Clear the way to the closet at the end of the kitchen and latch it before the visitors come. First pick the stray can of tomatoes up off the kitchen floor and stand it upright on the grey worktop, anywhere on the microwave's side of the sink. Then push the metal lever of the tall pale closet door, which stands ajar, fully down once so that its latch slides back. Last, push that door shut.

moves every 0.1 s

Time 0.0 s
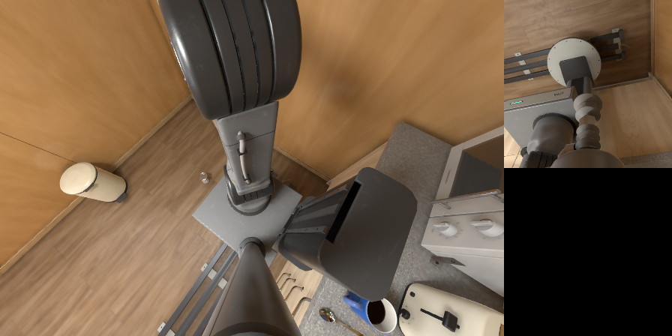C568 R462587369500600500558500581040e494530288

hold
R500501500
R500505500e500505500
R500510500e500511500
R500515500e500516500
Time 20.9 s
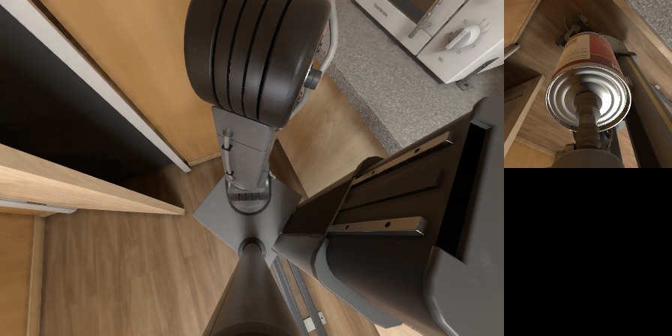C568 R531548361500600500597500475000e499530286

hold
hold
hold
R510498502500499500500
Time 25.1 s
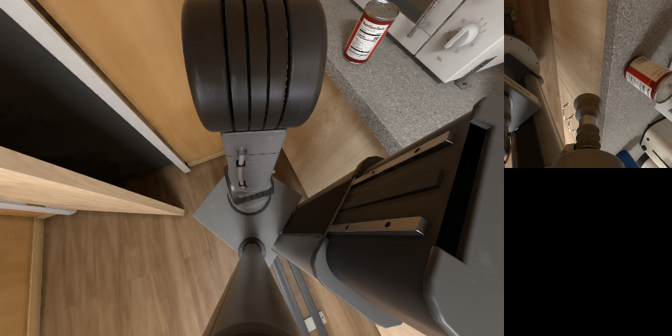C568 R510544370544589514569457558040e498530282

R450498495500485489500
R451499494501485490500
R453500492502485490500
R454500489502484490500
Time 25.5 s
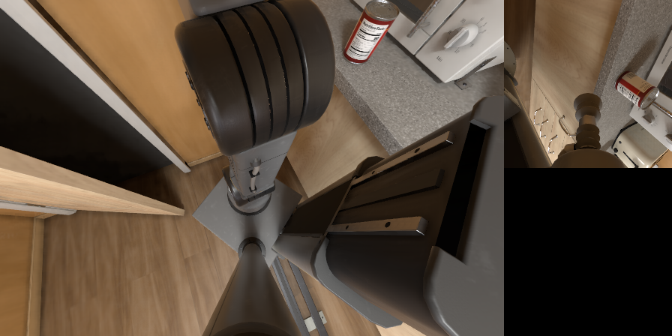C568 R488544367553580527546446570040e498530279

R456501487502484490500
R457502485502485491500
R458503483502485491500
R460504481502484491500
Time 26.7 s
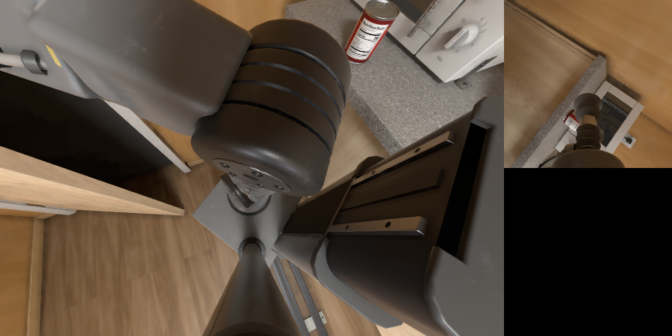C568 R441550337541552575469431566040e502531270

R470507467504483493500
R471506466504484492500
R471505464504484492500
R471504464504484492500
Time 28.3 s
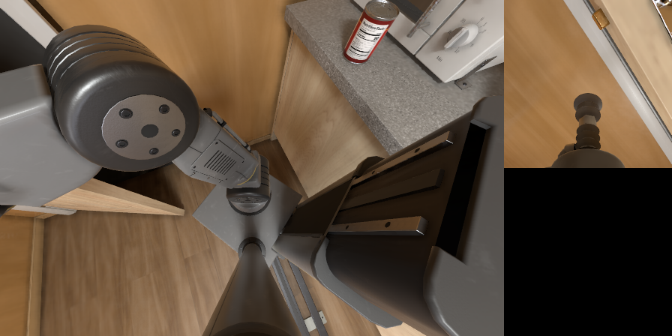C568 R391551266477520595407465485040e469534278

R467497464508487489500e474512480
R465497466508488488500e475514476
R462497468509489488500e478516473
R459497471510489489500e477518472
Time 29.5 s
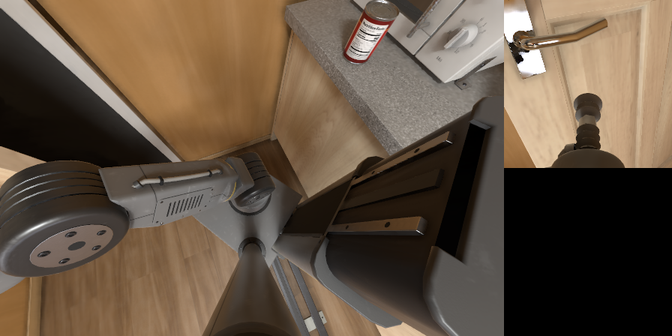C568 R354549242453505588413510452040e444555255

hold
R494501509
R488501519
R482502529
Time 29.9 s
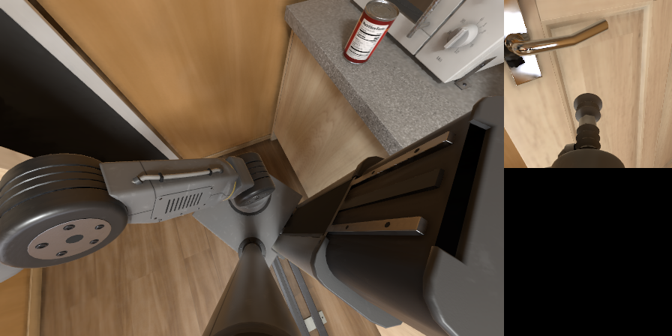C568 R351549248453504588413510452040e443554257

R478502537
R475502542
R475503542
R478505537
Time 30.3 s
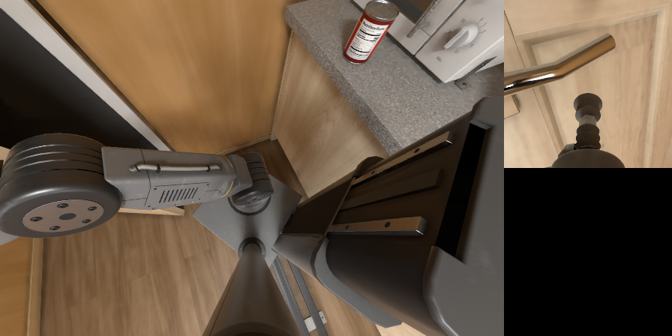C568 R340550266453505588412510453040e440554264

R483507530499500500500
R489512518498500499500
R495518507497499498500
R498519502496499497500
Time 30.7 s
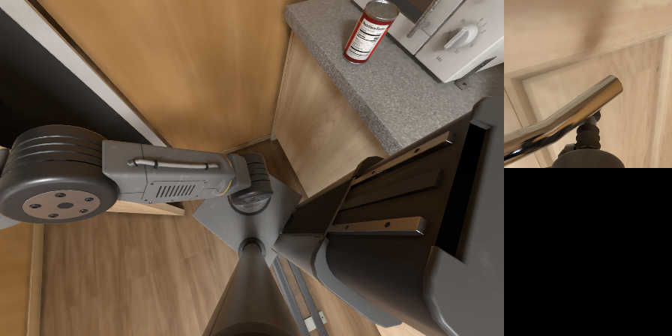C568 R336557272452509588413510452040e438555267

R499517500494500497500
R500516499493500496500
R501515499493500496500e497502506
R501514500493500496500
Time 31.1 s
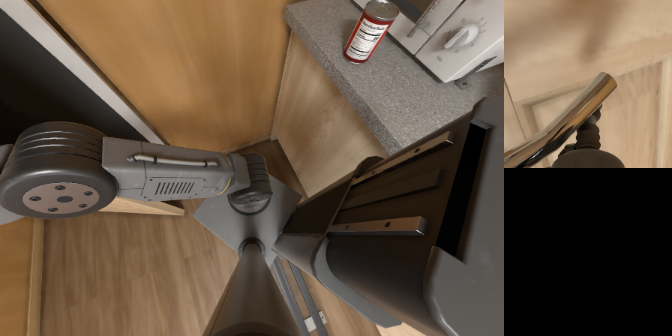C568 R336562272453519586413510451040e437556269

R502514500493500496500
R503514499493500497500
R503515499494500497500
R504514499495500497500
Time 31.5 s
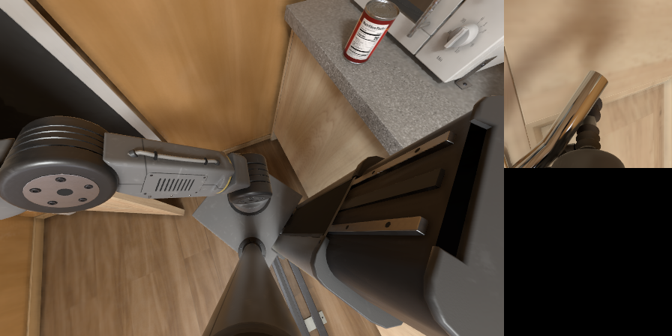C568 R337569272455531584414510450040e437555271

R505512499495500497500
R505511500
R505509500498500499500
R503505499
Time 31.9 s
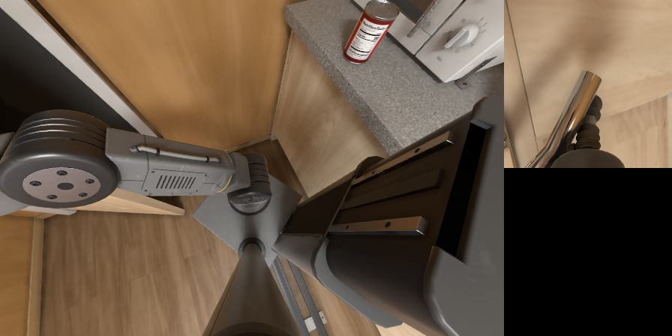C568 R339572272456536582414509450040e438554272

R502506499
hold
hold
R498497498504500502500
R495488499507499504500
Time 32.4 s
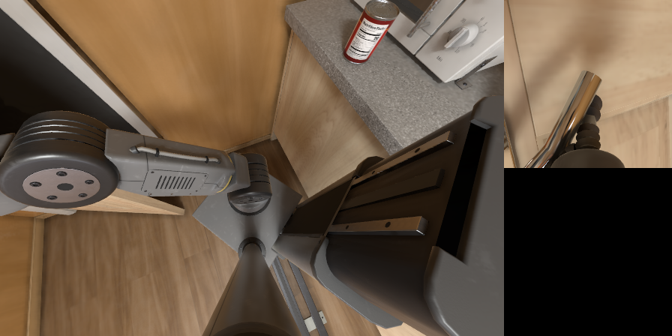C568 R339572272456535583414510450040e437554272

R494480500509499505500
R494477501510500505500
R495478500510500506500
R498479500510500506500
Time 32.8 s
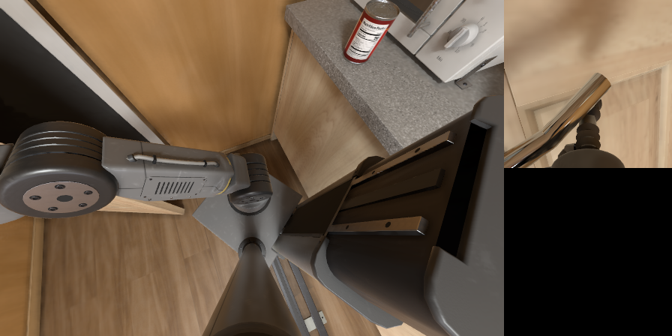C568 R336563272454521586413510451040e437556269

R501476500510500505500
R505473501509499505500
R514472503506499504500
R523470504504500502500
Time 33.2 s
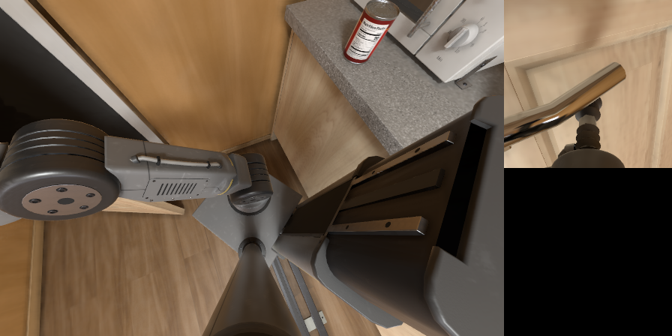C568 R339552273452507588413510452040e441552269

R531470505
R535473507
R530478509
R520486510
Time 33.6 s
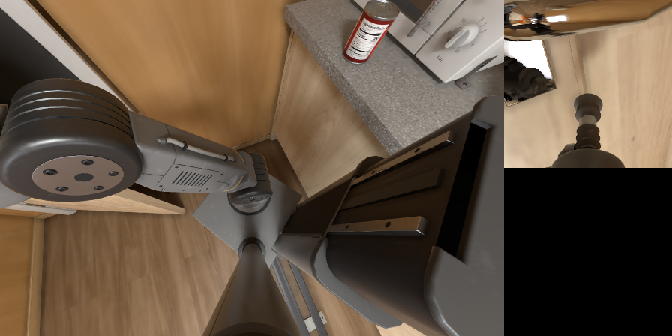C568 R353540276452505588413510452040e453542273

R510493512
R505496514
R501499516500501501500
R501500518
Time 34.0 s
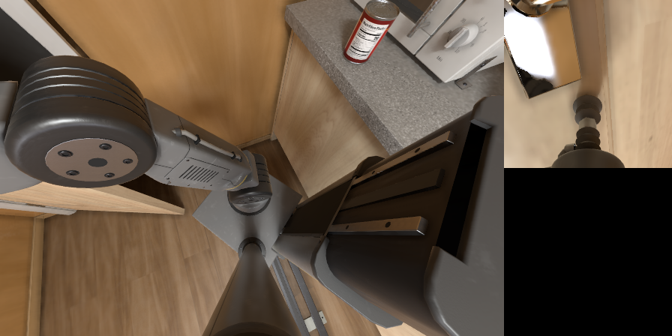C568 R356538282453505588413510452040e458539275

R500500524
R500500530
R499500534501501500500
R499500536
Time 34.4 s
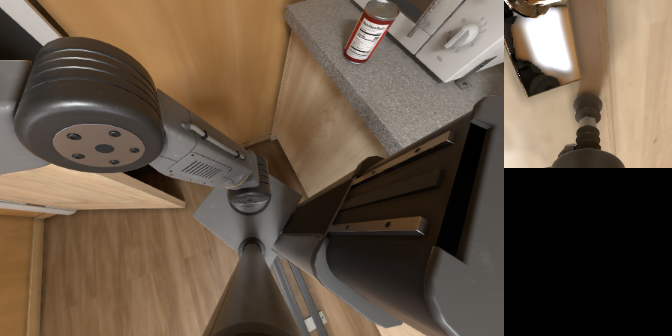C568 R356538293454504588412510453040e461537279

R498500538501501500500
R497500540
R496500541
R495500542501501501500
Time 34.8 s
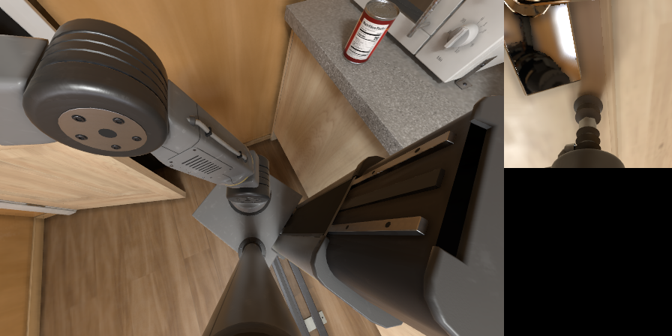C568 R354538311455503589412510454040e463536283

R493500541
R492501540
R492500538501501500500
R492499536
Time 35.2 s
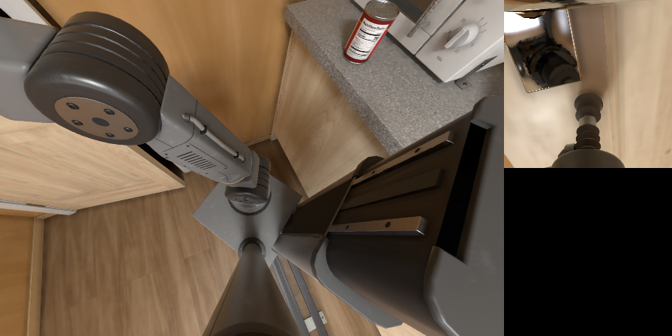C568 R351538329456501590411510456040e460538287

R491500534e490505513
R491500531
R491501528501501501500
R492500525
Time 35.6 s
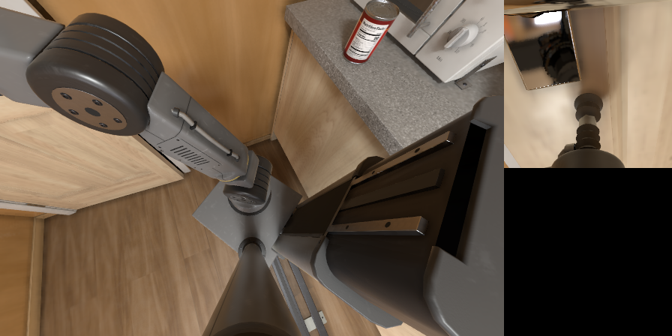C568 R347538343457501590410510457040e455540292

R493500522
R494500518
R494500516
R494500515500501500500
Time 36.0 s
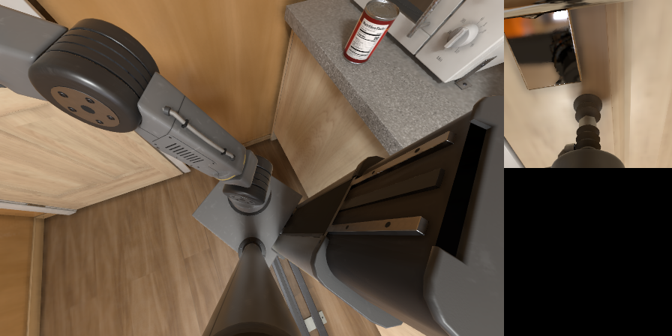C568 R345538351457500590410510458040e452543295

R495500513
R496500513
R495500516
R494500520
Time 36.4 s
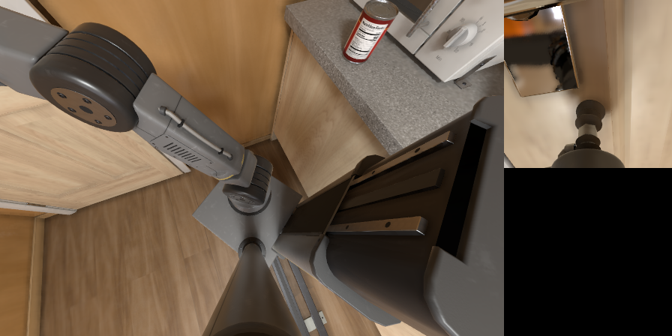C568 R343538354458500591410510458040e449544296

R493500521
R493500522
R494500519500501500500
hold
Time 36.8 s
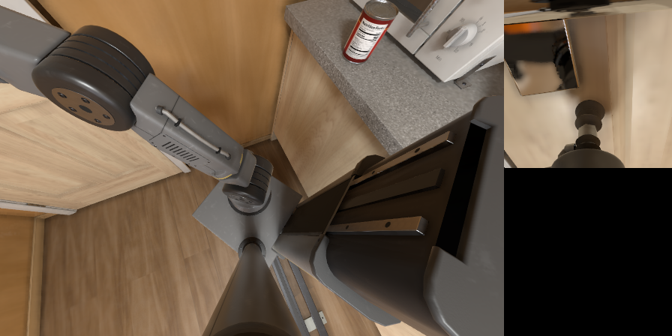C568 R341538357457499590410510458040e448546298

hold
R501501503
R506501491
R513502474
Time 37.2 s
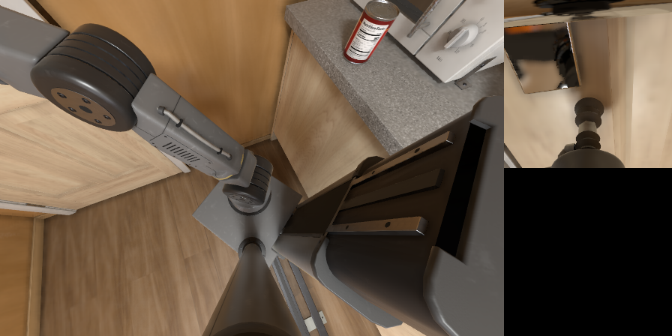C568 R343538355458499591410510458040e450544296

R519503461
R523505455
R525508455
R526510456
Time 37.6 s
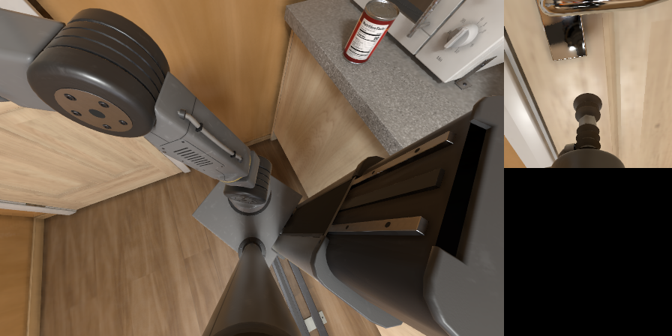C568 R351540339458499591410510458040e460538289

R525510460
R519508470
R513506480
R507503490
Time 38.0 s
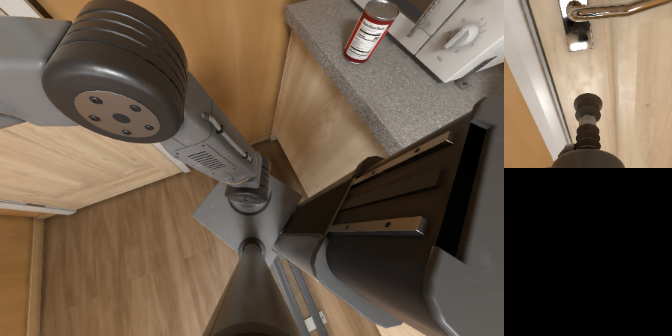C568 R361544323458499591410510458040e468534285

R502501497
hold
hold
hold
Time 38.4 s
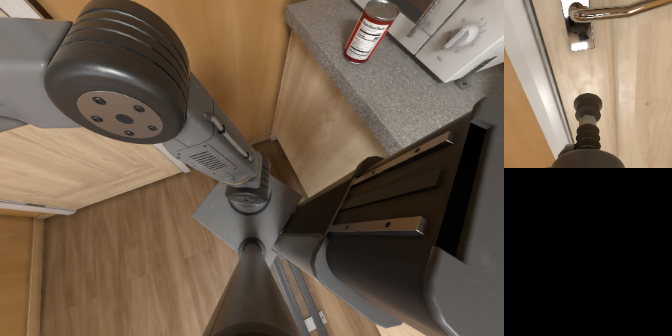C568 R361544322458500591410510458040e469534285

hold
hold
hold
hold
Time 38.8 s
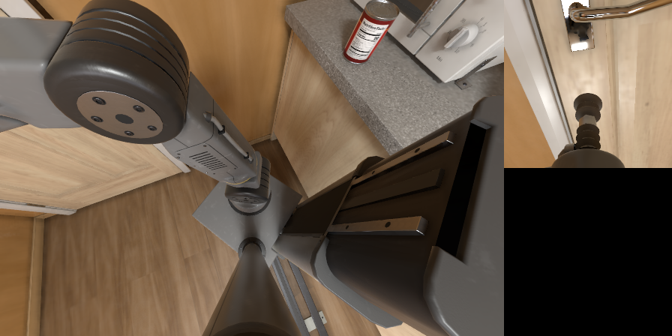C568 R361544322458500591410510458040e469534285

done
